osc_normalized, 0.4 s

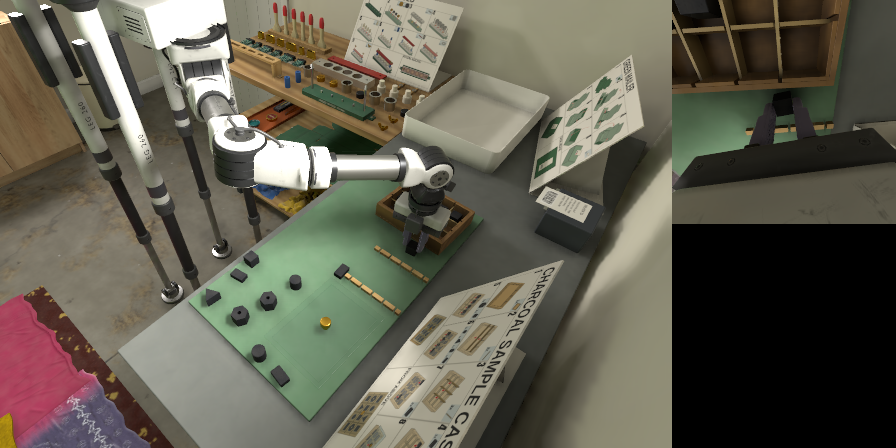R 820 37 840, 0 0 -100, 100 1 0, 25. Base. Camera 995 -563 1526, -38 58 -72, 82 56 2

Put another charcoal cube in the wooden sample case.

[0.000, -0.001, 0.080, 0.000, 0.000, 0.000, 0.58, 0.000, 0.000, 0.000]
